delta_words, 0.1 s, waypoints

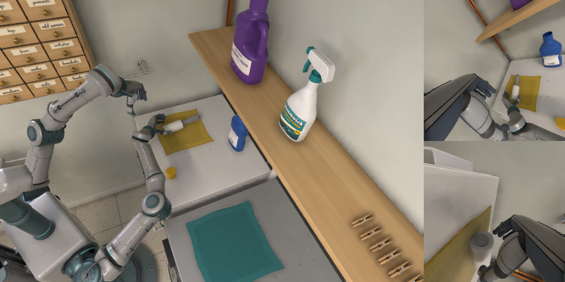R -194 1001 835, 74 51 44, -51 1 86, 73, tips 15 4 122, 21 89 123, 4 94 123, -12 92 120, -28 92 103. L -239 659 648, 1 100 0, -28 0 -96, 70, tips 15 -5 122, 21 -90 122, 4 -90 123, -12 -91 119, -28 -91 104. Camera 1056, 4 80 60, 100 -5 0

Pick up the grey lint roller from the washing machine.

R right 6 down 9 away 4 tipaway 1 cw 3 tipright 1 close 2t500502500i500500500m500499500r500500500l500501500 L right 0 open 1t500501500i500499500m500499500l500500500
